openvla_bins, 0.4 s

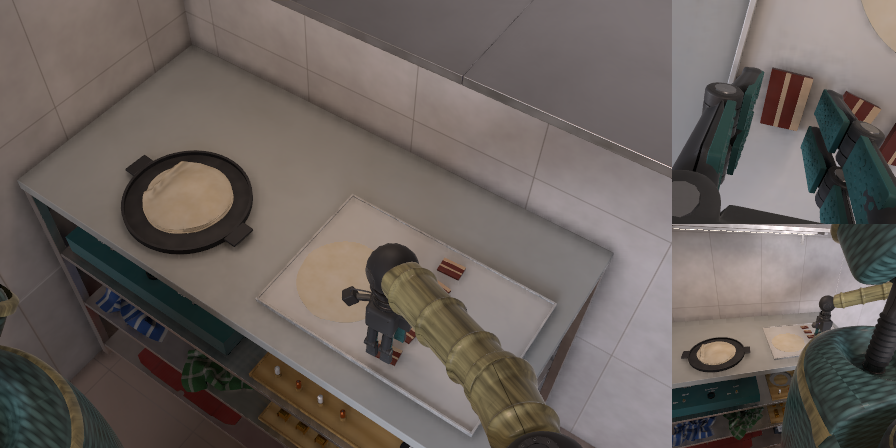R 94 218 1463, 1 62 78, 53 -67 53, 41. Camera 1340, -1 -62 -78

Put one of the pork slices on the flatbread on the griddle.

129 133 133 129 122 121 94
